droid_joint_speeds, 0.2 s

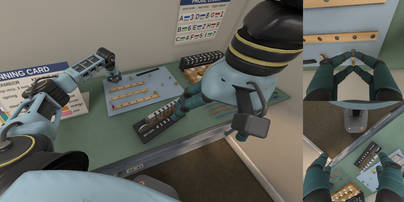R joints 128 29 -81 115 132 -98 2, 282 -43 365, 0 0 -100, 0 100 0, 112, tips 19 -66 131, 19 66 131, -19 66 131, -19 -66 131. L joints 62 54 -60 67 -122 76 138, 604 475 78, 27 21 -94, -61 79 0, 6, tips 18 11 130, 19 -12 130, -19 -6 128, -19 6 128. Torso joints 727. Base. Head 20 50. Camera 126 28 572, 60 22 -77, 34 -94 0

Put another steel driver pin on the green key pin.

[0.00, 0.00, 0.00, 0.00, 0.00, 0.00, 0.00, 0.00, 0.000, 0.000, 0.000, 0.000, 0.000, 0.000, 0.000, 0.000, 0.000, 0.000, 0.000, 0.000, -0.03, 0.19, 0.02, 0.91, 0.06, 0.26, 0.16, 1.00, 0.000, 0.000, 0.000, 0.000, 0.000, 0.000, 0.000, 0.000, 0.000, 0.000, 0.000, 0.000, 0.000, 0.000, 0.000, 0.00, 0.00, 0.00]
